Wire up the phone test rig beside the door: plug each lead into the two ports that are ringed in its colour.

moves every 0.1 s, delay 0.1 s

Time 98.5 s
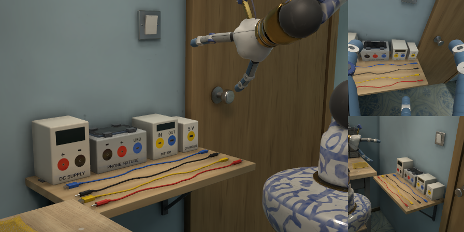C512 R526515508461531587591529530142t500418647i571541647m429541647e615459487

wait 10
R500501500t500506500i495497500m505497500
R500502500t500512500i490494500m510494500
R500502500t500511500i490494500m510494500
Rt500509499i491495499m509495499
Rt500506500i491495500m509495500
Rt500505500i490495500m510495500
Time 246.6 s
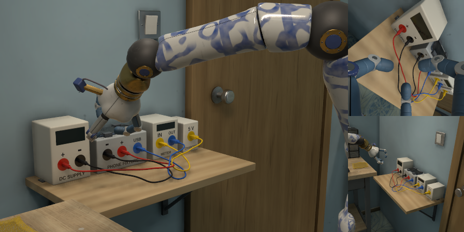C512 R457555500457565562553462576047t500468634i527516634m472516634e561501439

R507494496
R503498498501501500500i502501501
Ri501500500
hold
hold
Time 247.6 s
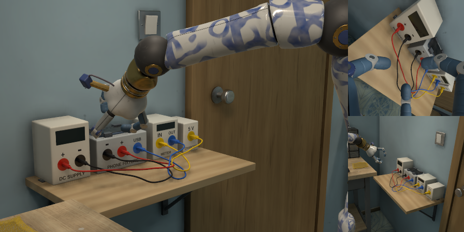C512 R459554499457564564554462575053t500465636i530517636m470517636e563500438

hold
hold
hold
hold
hold
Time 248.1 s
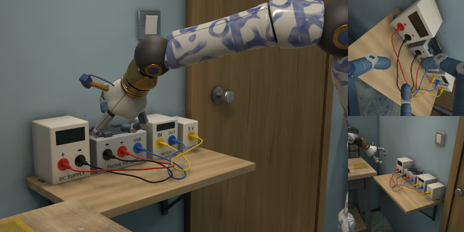C512 R459554499457564564554462575053t500465636i530517636m470517636e563500438

done
